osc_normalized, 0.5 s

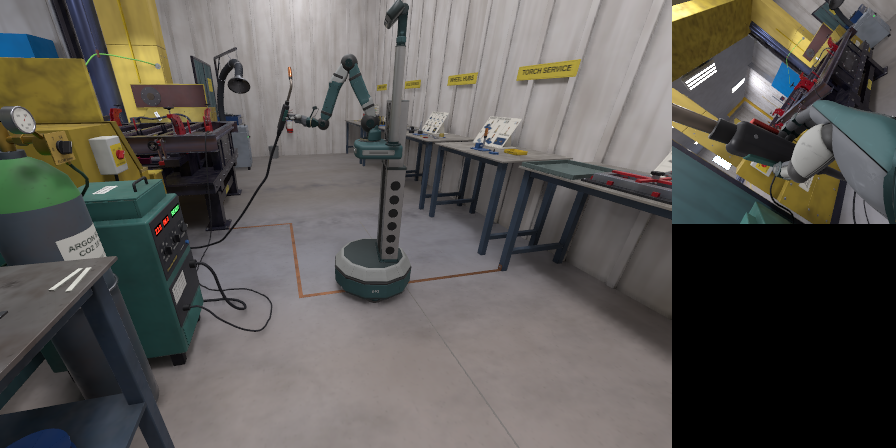R 579 -7 1195, 83 55 14, 55 -83 0, 34, tips 4 25 123, 21 70 125, 4 77 126. Base. Camera 227 1799 1296, 2 -91 -41, -100 -2 0

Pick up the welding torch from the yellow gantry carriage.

[-0.001, 0.003, 0.000, 0.000, 0.000, 0.000, 0.59, 0.000, 0.000, 0.000, 0.000, 0.000, 0.000, 0.000, 0.000, 0.000, -0.563, -0.003, 0.026]
